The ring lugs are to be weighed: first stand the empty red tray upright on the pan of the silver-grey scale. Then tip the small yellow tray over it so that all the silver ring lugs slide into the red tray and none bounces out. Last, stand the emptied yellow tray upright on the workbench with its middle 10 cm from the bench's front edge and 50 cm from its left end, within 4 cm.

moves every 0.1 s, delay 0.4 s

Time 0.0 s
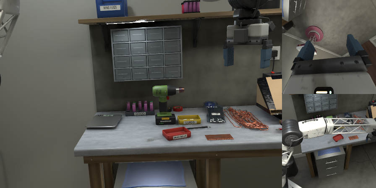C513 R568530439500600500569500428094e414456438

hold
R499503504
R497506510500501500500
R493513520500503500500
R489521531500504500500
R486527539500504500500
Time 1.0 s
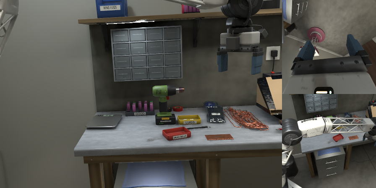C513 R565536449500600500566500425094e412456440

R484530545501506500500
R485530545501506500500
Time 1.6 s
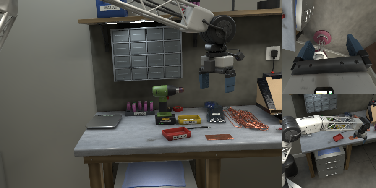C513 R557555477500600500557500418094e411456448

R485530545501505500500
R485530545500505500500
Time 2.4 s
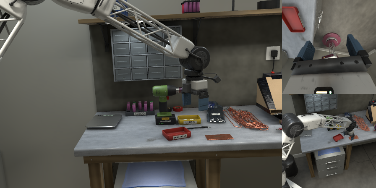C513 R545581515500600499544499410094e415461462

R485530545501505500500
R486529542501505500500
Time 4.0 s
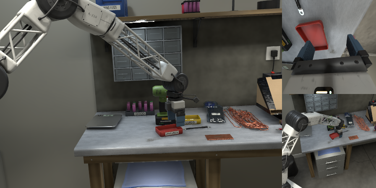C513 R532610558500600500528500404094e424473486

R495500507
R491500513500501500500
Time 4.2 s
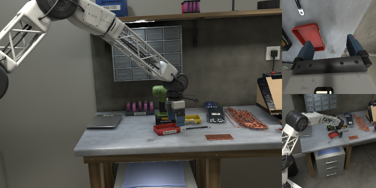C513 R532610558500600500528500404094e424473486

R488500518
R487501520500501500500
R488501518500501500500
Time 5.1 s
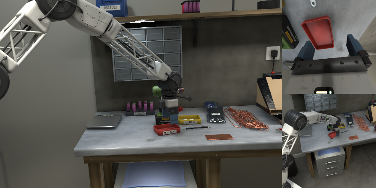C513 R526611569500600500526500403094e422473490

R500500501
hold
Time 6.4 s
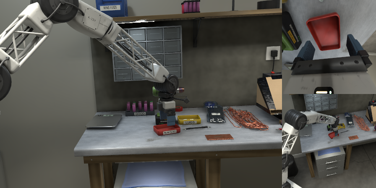C513 R523615574500600500526500403094e423476494

R500508500
hold
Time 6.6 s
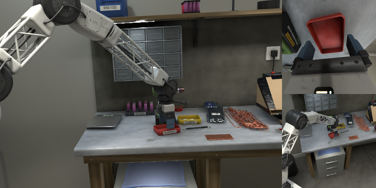C513 R522620575500600500527500404094e424477496

hold
R500500500500500500496
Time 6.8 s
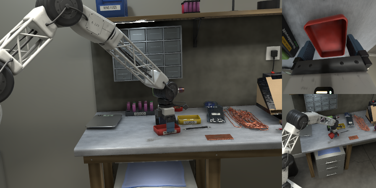C513 R522625575500600500527500404094e426479497

hold
hold
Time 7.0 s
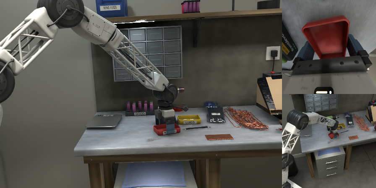C513 R522626575500600500527500404094e426480497

R500500500500500500496
hold
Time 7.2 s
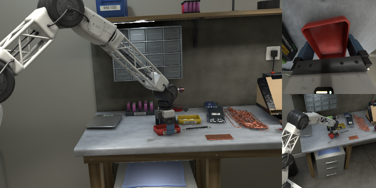C513 R522626575500600500527500404094e426480497

R500500500500500500496
hold
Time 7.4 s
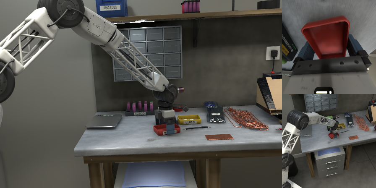C513 R522626575500600500527500404090e426480497

hold
hold
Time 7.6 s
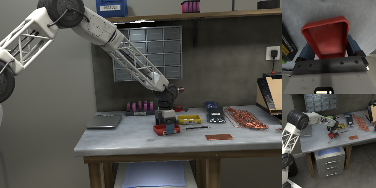C513 R522626575500600500527500404086e426480497

R500500500500500500496
hold
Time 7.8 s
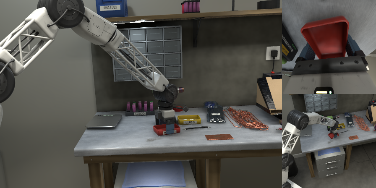C513 R522626575500600500527500404085e426480497

hold
R499492501500498500500
R496483502500495500500
R489470504500490500500
R479463505500486500500
R464469508500483500500
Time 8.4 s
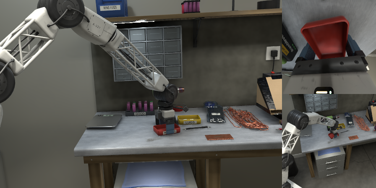C513 R522626575500600500527500404085e426480497

R451483510500482500500
R445494511500483501500
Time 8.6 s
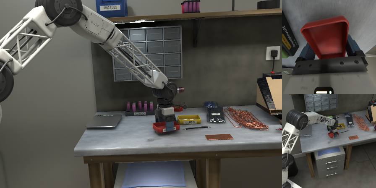C513 R521621576500600500532500405085e425478497

R443497512500484501500
R443499513500484500500
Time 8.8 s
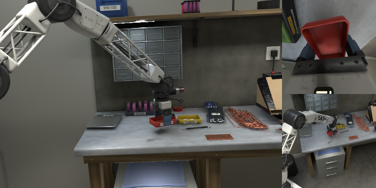C513 R516613577501600500542500409085e420475494

R444499515500484500500
R446499519500484501500
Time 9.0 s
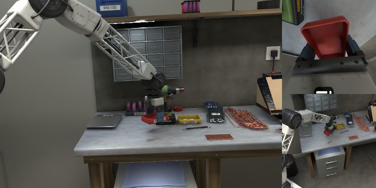C513 R505611580501600500553500416085e413471493

R447499523500483501500
R448499527500483500500
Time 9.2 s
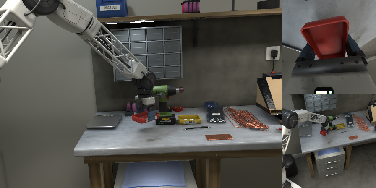C513 R491610583501600500565500424085e404467492

R450499530500484500500
R453500533500484500500
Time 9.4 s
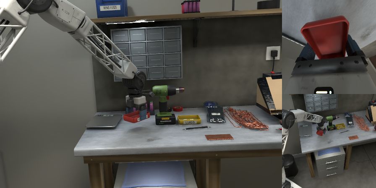C513 R482610586501600500571500430085e401466492

R454499535500484501500
R454499536500484501500
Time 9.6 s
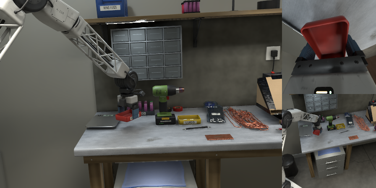C513 R469610593501600500581500442085e394465494

R455501534500484500500
R462509526500486500500
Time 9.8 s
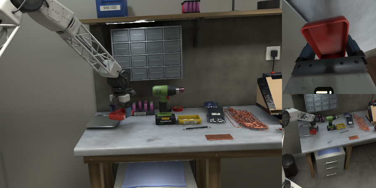C513 R461610598501600500586499449085e392465495

R471516518500488500500
R482517510500492501500
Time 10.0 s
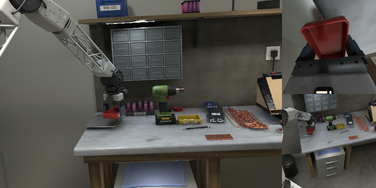C513 R452610606500600500591500459085e389465498

R491512504501495500500
R497506501501498500500
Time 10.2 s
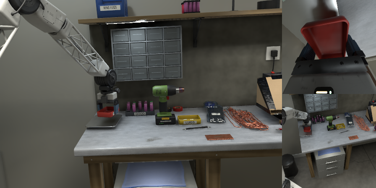C513 R443610613501600500595499470085e386466501

hold
hold
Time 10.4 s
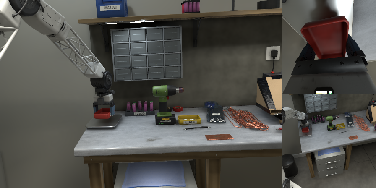C513 R438614616500600499597499478085e385467505

hold
hold
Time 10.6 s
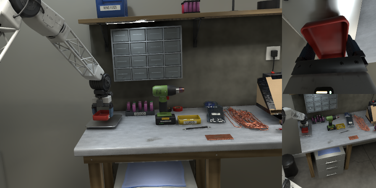C513 R437616617500600500598500480085e384468506

R500502500
R500505500
R500509500
R500511500
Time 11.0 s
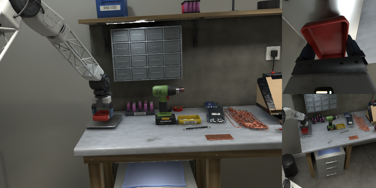C513 R436616617500600500598500480085e384469506

R500510500
R500507500500500500510
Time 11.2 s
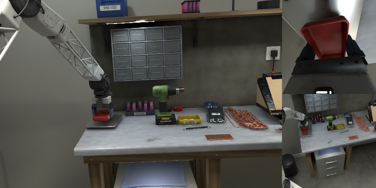C513 R436617617500600500598500480085e384469507

hold
R500501500
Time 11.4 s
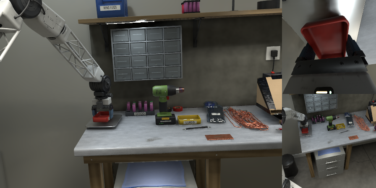C513 R436620617500600500598500480085e385470508

hold
hold
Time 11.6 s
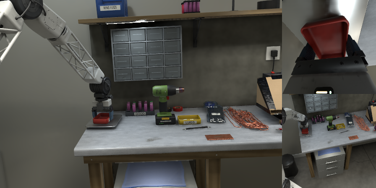C513 R437621617500600500598500480085e385470508

hold
R500493500
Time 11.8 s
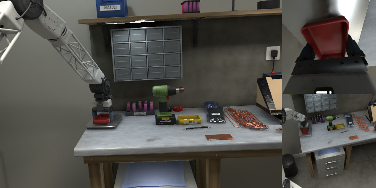C513 R437621617500600500598500480094e386470509

R501483500
R503468499
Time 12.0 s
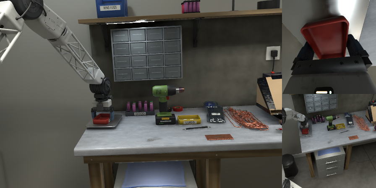C513 R437621617500600500598500480094e386470509

R507459495499502501500
R521465484497506503500
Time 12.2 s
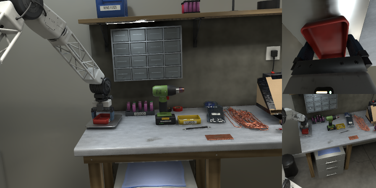C513 R437621617500600500598500480094e386470509

R535481474495510505500
R543495468494512507500
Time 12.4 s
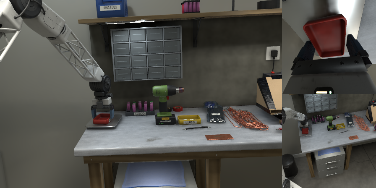C513 R437617617500600500598500480094e385469507

R546499467495513507500
R546502466495514506500
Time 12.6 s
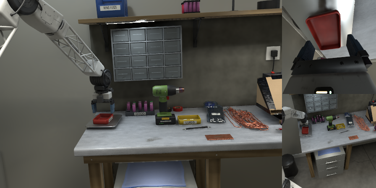C513 R439608615499600499598501478094e384466503

R546502466494514506500
R546502467494513506500
